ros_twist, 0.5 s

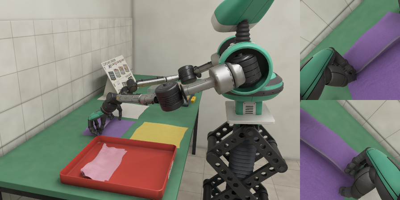R 684 -109 16, 2 2 -100, 99 11 2, 32, tips 15 6 124, 21 53 126, 4 53 125, -12 50 122, -28 90 109. L 686 87 16, 1 -2 -100, -99 13 -2, 0, tips 15 -37 126, 21 -50 126, 4 -50 125, -13 -47 122, -28 -54 109. Base. Camera 159 1251 585, 21 -93 -30, -97 -22 2

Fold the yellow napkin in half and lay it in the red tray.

right_twist: {linear: {x: 0.000, y: 0.000, z: 0.000}, angular: {x: 0.00, y: 0.00, z: 0.00}}
right_gripper: {position: 0.019}
right_thumb: {thumb_x: 0.001, thumb_y: 0.030, thumb_z: -0.002}
right_index: {index_x: 0.000, index_y: -0.010, index_z: -0.004}
right_middle: {middle_x: 0.000, middle_y: -0.008, middle_z: -0.001}
right_ring: {ring_x: 0.000, ring_y: -0.002, ring_z: -0.001}
right_little: {little_x: 0.000, little_y: 0.000, little_z: 0.000}
left_twist: {linear: {x: 0.000, y: 0.000, z: 0.000}, angular: {x: 0.00, y: 0.00, z: 0.00}}
left_gripper: {position: 0.000}
left_thumb: {thumb_x: 0.005, thumb_y: -0.029, thumb_z: -0.023}
left_index: {index_x: -0.002, index_y: 0.018, index_z: -0.010}
left_middle: {middle_x: 0.001, middle_y: 0.010, middle_z: -0.006}
left_ring: {ring_x: 0.000, ring_y: 0.000, ring_z: 0.000}
left_little: {little_x: 0.000, little_y: 0.002, little_z: 0.000}
cmd_vel: {linear: {x: 0.000, y: 0.000}, angular: {z: 0.000}}
